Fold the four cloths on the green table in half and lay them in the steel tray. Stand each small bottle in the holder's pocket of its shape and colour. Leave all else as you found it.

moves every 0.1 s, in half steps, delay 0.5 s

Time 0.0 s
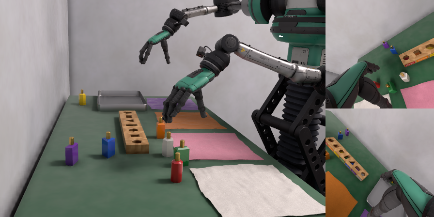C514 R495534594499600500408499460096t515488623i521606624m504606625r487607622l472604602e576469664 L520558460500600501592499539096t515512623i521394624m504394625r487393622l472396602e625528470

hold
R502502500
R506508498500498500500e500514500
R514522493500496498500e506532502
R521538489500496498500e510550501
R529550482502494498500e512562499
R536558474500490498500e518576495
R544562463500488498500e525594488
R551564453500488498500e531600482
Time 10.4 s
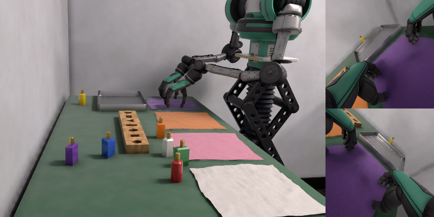C514 R515589671498600496406497465050t515514624i521579626m504580625r488580622l472582609e608530730 L522589623497600503600503494050t515486624i521420625m504420625r488420622l473418609e617540570

R500504500 L500504500
R500506500 L500504500
R500508500 L500506500
hold
hold
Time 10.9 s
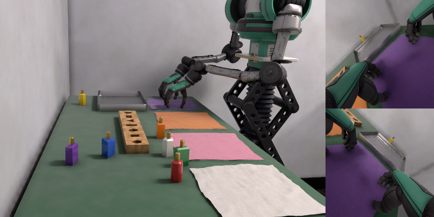C514 R515590671498600496406497465050t515514624i521579626m504580625r488580622l472582609e608530730 L522590623497600503600503494050t515486624i521420625m504420625r488420622l473418609e617540570

R500506500499500498500t500505500i500495500m500495500r500495500l500496500 L499504498499500498500t501495500i500505500m500505500r500505500l500504500
R500506500501500496500 L499504498501500496500
Ri500495500m500495500r500495500l500496500 Li500505500m500505500r500505500l500504500
Rt500505500i500494500m500495500r500495500l500496500 Lt500496500i500505500m500505500r500505500l500504500
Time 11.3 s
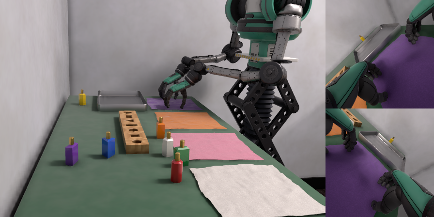C514 R515590671498600496406497465051t515514624i521579626m504580625r488580622l472582609e607530729 L522590623497600503600503494050t514485624i521420625m504420625r488420622l473418609e617540570

Rt500504500i500494500m500495500r500495500l500496500 Lt500496500m500505500r500505500l500504500
Rt500504500i500494500m500495500r500495500l500496500 Lt500496500i500504500m500505500r500505500l500504500
Rt500505500i500494500m500495500r500495500l500496500 Lt500495500i500504500m500505500r500505500l500505500
Rt500505500i500494500m500495500r500495500l500496500 Lt500495500i500504500m500505500r500505500l500505500
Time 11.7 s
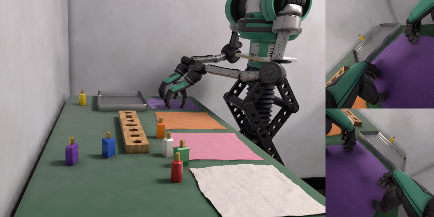C514 R514590671500600497406499465044t515517624i521575626m504577625r488576622l472578609e606530729 L522590623499600504600501494044t515484624i521425625m504425625r488424622l472422609e616540570

Rt500506500i500494500m500495500r500495500l500495500 Lt500495500i500504500m500505500r500505500l500505500
Rt500506500i500494500m500495500r500495500l500495500 Lt500494500i500504500m500505500r500505500l500505500
Rt500507500i500494500m500495500r500495500l500495500 Lt500494500i500504500m500505500r500505500l500505500
Rt500503500i500494500m500495500r500495500l500494500 L498504501t500493500i500504500m500505500r500505500l500505500
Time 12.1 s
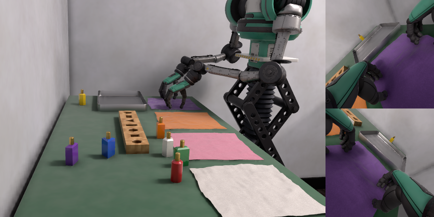C514 R515590671500600497406499465037t515519624i521568626m504573625r488570622l472574609e606530729 L522590623499600504600501494038t515483624i521430625m504431625r488430622l472427609e616540570

Ri500494500m500495500r500495500l500494500 Lt500493500i500504500m500505500r500505500l500506500
Ri500493500m500495500r500494500l500494500 Lt501492500i500505500m500505500r500505500l500506500
Ri500493499m500495500r500494500l501494500 Lt501491499i500505500m500505500r500505500l500506500
Ri500493498m500495500r500494500l501494500 Lt501491499i500505500m500505500r500505500l500506500
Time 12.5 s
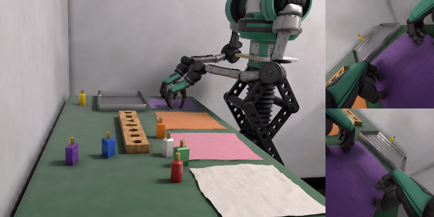C514 R515590671500600497406499465028t515521625i521560626m504567625r488563622l472568610e606530729 L522590623499600504600501494029t515480625i521435625m504437625r488436622l472433609e616540570

Rm500494499r500494500l500494500 Lt500491499i500505500m500505500r500505500l500506500
Rm500494500r500494500l500494500 Li500505500m500505500r500505500l501506500
Rm500495500r500495500l500494500 Lt500494500i500505500m500505500r500506500l501506500
Ri500499500m500495500l500495499 Lt500494500i500506500m500506500r500505500
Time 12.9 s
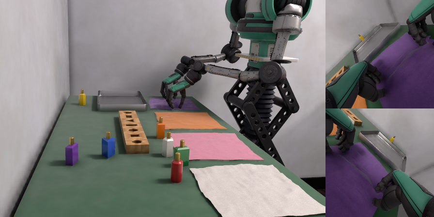C514 R515590671501600497406499465022t514521625i521553626m504561626r488557622l472560610e606530729 L522590623500600504600501494019t514475625i521440625m504443625r488442622l472440609e616540570

Rm500495500 Lt500494500i500506499
Rm500495500 Lt500493500i500505499m500500499
Rt500507499i500501500m500497500 Lt500492499
Rt502524495i499493497m500497498 Lt500491499
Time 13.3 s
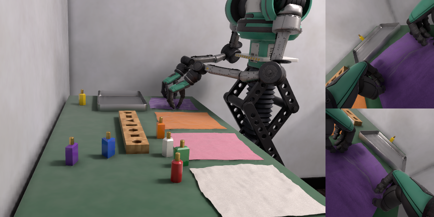C514 R515590671501600497406500465016t515520625i521548625m504555625r488549622l472553610e606530729 L522590623499600504600501494005t515467624i521446626m504448626r488449622l472448610e616540570

Rt504538488i498486494m500493496 Lt500493499i500501500m500502499
Rt505542481i498483490m501490494 Lt501481492i499509496m501507497
Lt504467484i498517492m501511495
Rt505538481m502490495 Lt505459476i497522489m501514493
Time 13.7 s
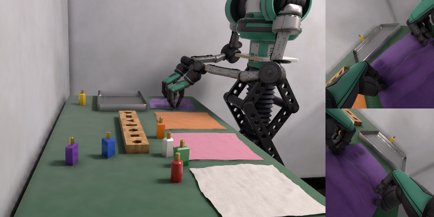C514 R514590671500600497406499465013t515521625i521547625m504550626r488547622l472549609e606530729 L522590623499600504600501494000t515463626i521452625m504450626r488453622l473451610e616540570

R501504502t505536482 Lt505461477
hold
Rt505536482
hold
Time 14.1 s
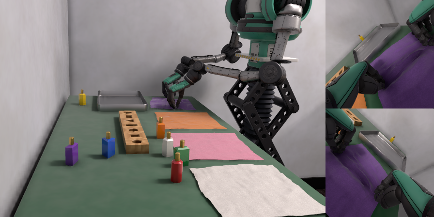C514 R515590671500600497406499465000t515534623i521544623m504547624r488547622l472549609e606530729 L522590623499600504600501494000t515460625i522452625m504448626r488453622l473451610e616540570

L500504500
R501502504 L500502500
R501500502
R501500502m503490496 L502500499
L502500499
R501498502 L500500500
L500500500
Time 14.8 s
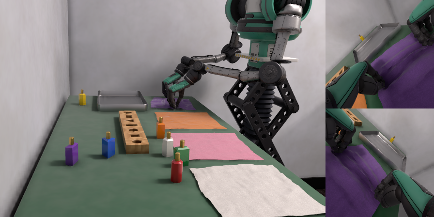C514 R515590671500600497406499465000t515536623i521546624m503546624r488547622l472549609e606530729 L522590623499600504600501494000t517459625i521452625m507448627r488453622l473451610e616540570

R500498500t505536481 L500498500
R500498500m503490494
R500496500 L500496500
R500492500t505535482 L500492500
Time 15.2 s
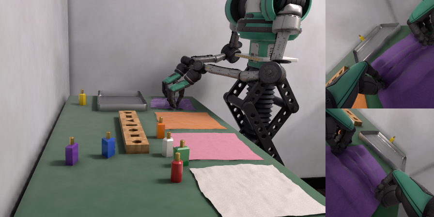C514 R515590671500600497406499465000t515536623i521546624m503546625r488547622l472549609e606530730 L522590623499600504600501494000t517459625i521452625m507448627r488453622l473451610e616540570

R500488500 L500488500
R500486500 L499486498
R500484500 L499484498
R500484500 L500482500
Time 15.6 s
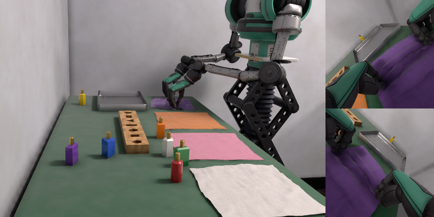C514 R515589671501600497406499465000t515537623i521546624m503546625r488547622l472549609e606530730 L522589623499600504600501494000t517459625i521452625m507448627r488453622l473451610e616540570

R500484500 L500482500
R500484500 L500484500
R500484500 L500486500
L500490500
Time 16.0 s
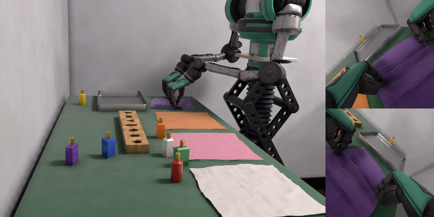C514 R515587671500600497406499465000t515538623i521547624m503545625r488547622l472549609e606530730 L522587623499600504600501494000t517459625i521452625m507448627r488453622l473451610e616540570

hold
hold
hold
R500498500
